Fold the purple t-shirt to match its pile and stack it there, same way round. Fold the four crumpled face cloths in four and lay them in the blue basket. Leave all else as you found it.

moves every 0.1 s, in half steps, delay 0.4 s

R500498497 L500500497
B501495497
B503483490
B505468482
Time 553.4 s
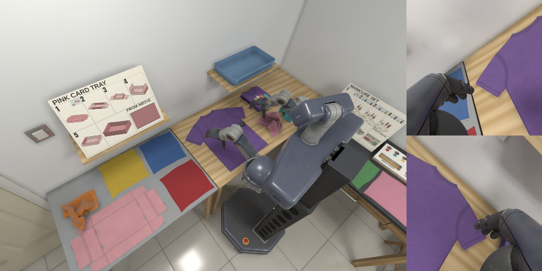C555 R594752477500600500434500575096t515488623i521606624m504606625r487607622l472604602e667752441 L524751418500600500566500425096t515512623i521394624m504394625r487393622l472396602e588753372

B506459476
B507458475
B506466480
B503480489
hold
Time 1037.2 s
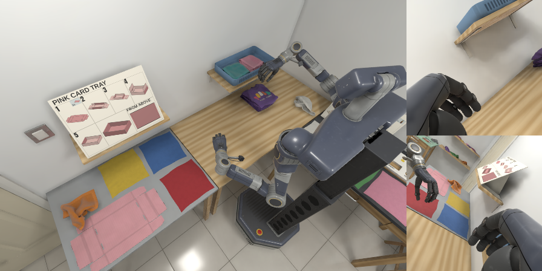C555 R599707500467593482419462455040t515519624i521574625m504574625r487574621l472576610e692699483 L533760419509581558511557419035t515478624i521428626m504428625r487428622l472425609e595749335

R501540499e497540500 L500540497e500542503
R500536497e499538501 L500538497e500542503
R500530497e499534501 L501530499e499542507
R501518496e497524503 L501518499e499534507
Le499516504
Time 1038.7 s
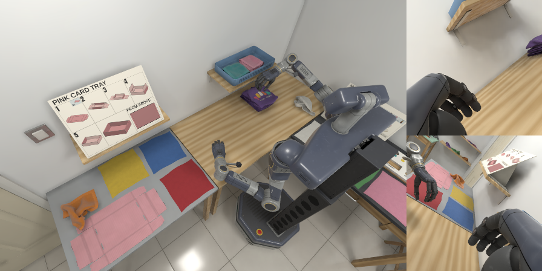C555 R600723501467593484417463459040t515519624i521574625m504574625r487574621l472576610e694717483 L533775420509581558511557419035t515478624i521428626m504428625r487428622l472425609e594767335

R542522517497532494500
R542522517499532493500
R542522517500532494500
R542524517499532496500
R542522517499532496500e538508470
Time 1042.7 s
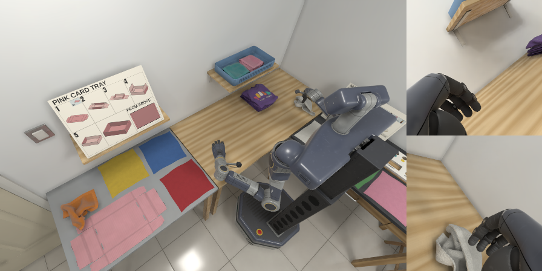C555 R694766525511597521541476588040t515519624i521574625m504574625r487574621l472576610e726748433 L533774420509581558511557419035t515478624i521428626m504428625r487428622l472425609e594767335

hold
hold
hold
hold
hold
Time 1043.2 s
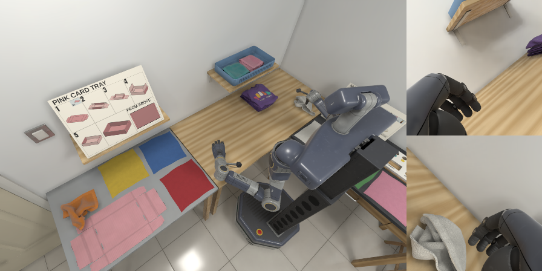C555 R701769524516597520557474578040t515519624i521574625m504574625r487574621l472576610e724750432 L533775419509581558511557419035t515478624i521428626m504428625r487428622l472425609e594767335

R499498499
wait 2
R501498496500502500500
R511504494501512499500
R521512493504524496500
R525514492504530496500
R527514490504532496500e489506511
R528514492504532496500
R528514492504530496500
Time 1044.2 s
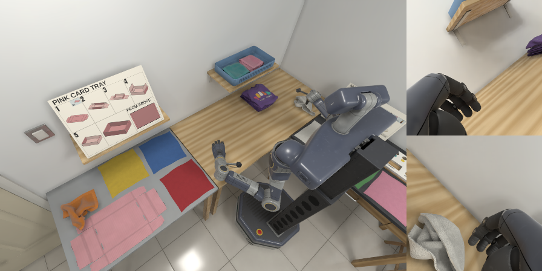C555 R703769523518596520562473574040t515519624i521574625m504574625r487574621l472576610e722751433 L533775419509581558511557419035t515478624i521428626m504428625r487428622l472425609e594767335

R528514492504530496500
R527514493504528496500
R516508496503518497500
hold
R500498497
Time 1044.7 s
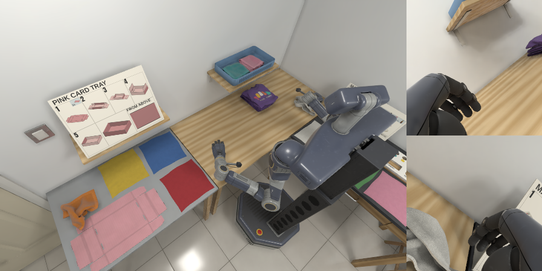C555 R712774521528595517581467549040t515519624i521574625m504574625r487574621l472576610e718753435 L533774420509581558511557419035t515478624i521428626m504428625r487428622l472425609e594767335

hold
R503500497t500501500i500499500
R507512496503498494500
R510526493507496490500i499500500r501499500l500499500e503506475
R513532490508496489500i500499500m500499500
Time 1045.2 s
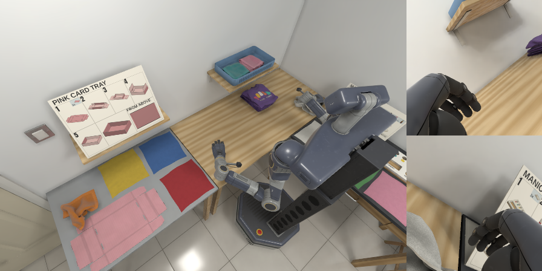C555 R714775520530594516584466542040t515519624i521574625m504574625r487574621l472576610e717754436 L533775419509581558511557419035t515478624i521428626m504428625r487428622l472425609e594767335

R513530490508496489500t500501500i500500501r500499500
R514530492508496489500t500505499i500498500
R514532492508496489500t500501500i500499500r500499500l500499500
R513532490508496492500m500499500
R511530492508496492500
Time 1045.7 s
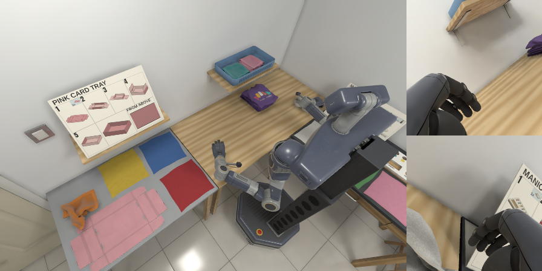C555 R717781519537590522579457543038t515520624i521573625m504573625r488573621l472575610e717756430 L533775419509581558511557419035t515478624i521428626m504428625r487428622l472425609e594767335

R511528497507496490500
R510528504506498489500
R510530507507500490500
R510528507506500492500e499500510
R513516507503500494500e504496510
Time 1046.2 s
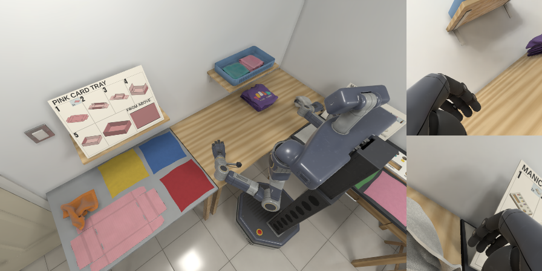C555 R721790518545584530573446542035t515522624i521572625m504572625r488572621l472575610e717757423 L533775419509581558511557419035t515478624i521428626m504428625r487428622l472425609e594767335

R516506507
R514502508
R516502510
R516502510
R514502508
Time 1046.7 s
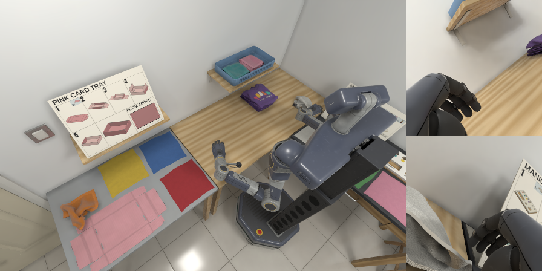C555 R724796521550580533569440540035t515522624i521572625m504572625r488572621l472575610e717757425 L533775420509581558511557419035t515478624i521428626m504428625r487428622l472425609e594767335

R508500503
hold
hold
R499500499t500502500i500499500r500494500l500494500
R497502497t500507499i500496500m500498500
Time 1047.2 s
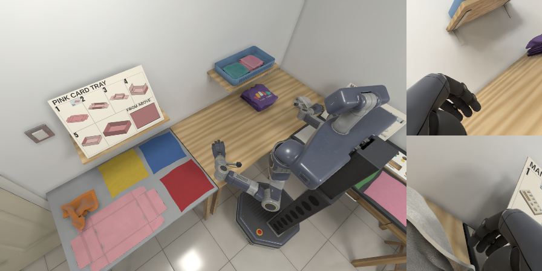C555 R727797523550580533569440540035t515522624i521572625m504572625r488572621l472575610e718756426 L533775420509581558511557419035t515478624i521428626m504428625r487428622l472425609e594767335

R496502496t500505500i500495500m500495500r500496500l500496500
R497502494t500504500i500495500r500497500l500497500
R499502496t500503500i500495500m500495500
R497502497t500501500i500498500m500499500r500495500l500495500
R497502497t500507499i500496499m500498500r500495500l501495499
R497502497t500503500i500495500m500495500r500495500l501495499
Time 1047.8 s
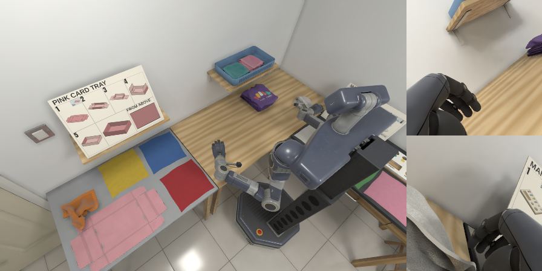C555 R727797523550580533569440540026t515527624i521567625m504568625r488567621l472569610e717757426 L533775420509581558511557419035t515478624i521428626m504428625r487428622l472425609e594767335

R499502496t500503500
R499502496t500502501i500496501m500495500r500496500l500496500
R499502496t500503501i500495500m500495500
R497502497t500504500m500495500
R497500497t500502499m500499499r500495500l500495500
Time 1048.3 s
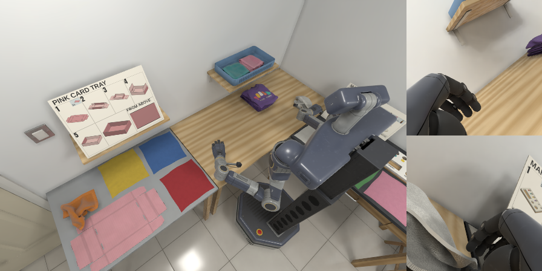C555 R726798523550580533569440540016t515532624i521562625m504564625r488561622l473563609e717757426 L533775420509581558511557419035t515478624i521428626m504428625r487428622l472425609e594767335

Rt500508497i500494498m500498499r500494500l500494500
Rt501513496i500492498m500497499
Rt501515495i500491497m500496499
Rt501514495
Rt501514495i499491496m500498499r500499500l500499500
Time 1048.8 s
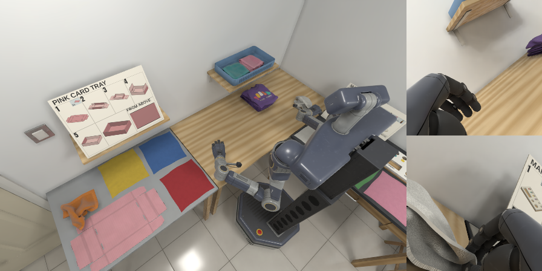C555 R725799522550580533569440540005t515537624i521555625m504558625r488554622l472556609e716757426 L533775420509581558511557419035t515478624i521428626m504428625r487428622l472425609e594767335

hold
hold
R497480500499500504500r500499500
R493462501496498507500i499489496
R492456503494496508500e514490503
R493456504496496510500e514488506
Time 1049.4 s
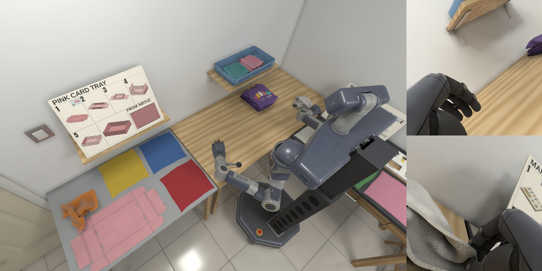C555 R725799522550580532569440540000t515541623i521556625m504554624r488551622l472553609e716757426 L533775420509581558511557419035t515478624i521428626m504428625r487428622l472425609e594767335

R492456506496496510500e511490506
R492458503494498508500e508494508
R494474500
hold
hold
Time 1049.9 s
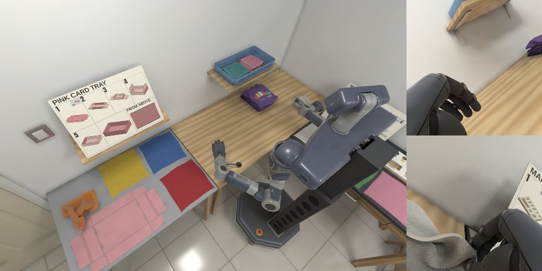C555 R723788524543585530573448545000t515540623i521556625m504554624r488550622l472553609e719755427 L533775419509581558511557419035t515478624i521428626m504428625r487428622l472425609e594767335

hold
R500498497
R499496499500498500500
R492476508496490504500
R483450520489480508500
R477434523487474510500e528470523
R476432524487474510500m500498500e530466527
